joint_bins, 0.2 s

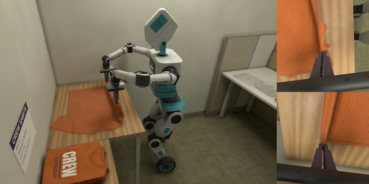R joints 91 47 -101 84 -99 86 -59, 533 -345 861, 3 -21 -98, 99 14 1, 5. L joints 109 35 -112 101 -76 77 -21, 458 156 922, 0 0 -100, -99 -14 0, 3. Torso joints 338. Base. Camera 496 1398 1771, -14 -84 -52, -99 16 2

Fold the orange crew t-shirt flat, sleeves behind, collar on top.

127 122 130 116 132 127 121 14 127 121 124 108 132 127 114 1 128 128 128 128
